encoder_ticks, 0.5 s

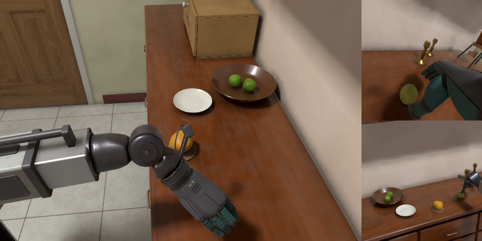R joints -35 94 71 153 56 -113, 643 358 84, 19 30 -93, 94 -32 9, 79, tips 15 0 122, 21 95 122, 4 94 123, -12 96 120, -28 94 102. Torso joints 634. Camera 725 -1 671, -32 67 -67, 90 44 0
1645,3122,71,3791,2684,766,79,15,0,122,21,95,122,4,94,123,-12,96,120,-28,94,102,634

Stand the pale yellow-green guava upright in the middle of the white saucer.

1636,3061,85,3761,2631,806,79,15,0,122,21,94,122,4,95,123,-12,96,120,-28,94,102,634
